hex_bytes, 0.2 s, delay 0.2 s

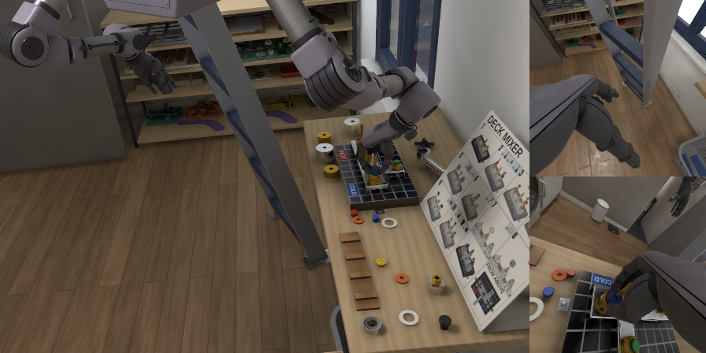R 217 774 1151, 0 100 0, -94 1 35, 22, tips 14 27 124, 22 65 125, 5 64 125, -12 43 56, -28 40 51. L -362 649 1503, 48 84 -25, 8 -33 -94, 96, tips 15 12 123, 26 -105 124, 5 -106 125, -16 -106 122, -40 -102 103. Base. Camera 867, -5 56 83, 100 10 0

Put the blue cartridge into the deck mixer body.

8218167717DB7EB81A87D80D7D580980182E8008008688028007E483980D7F182A800800800800800800000800800800800800800800800800800800800800800800800800800
